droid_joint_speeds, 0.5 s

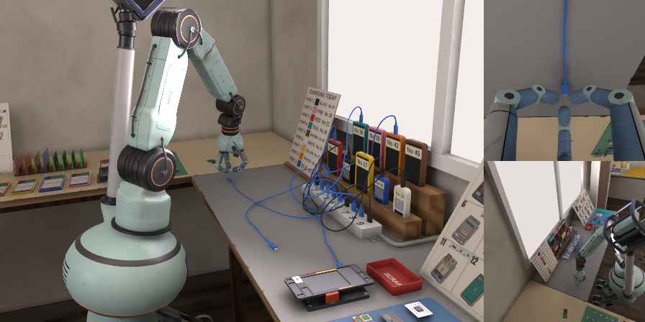R joints -33 3 128 8 32 -119, 282 241 40, 2 22 -98, -81 58 12, 18, tips 0 -17 132, 15 8 132, -14 8 133. Torso joints 177. Base. Camera -208 -1157 515, 34 89 -29, 93 -37 -4

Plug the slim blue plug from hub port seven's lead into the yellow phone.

[0.00, 0.02, 0.00, 0.00, -0.02, 0.00, 0.88, 0.000, 0.000, 0.000, 0.000, 0.000, 0.000, 0.000, 0.000, 0.000, 0.000, 0.000, 0.000, 0.000]
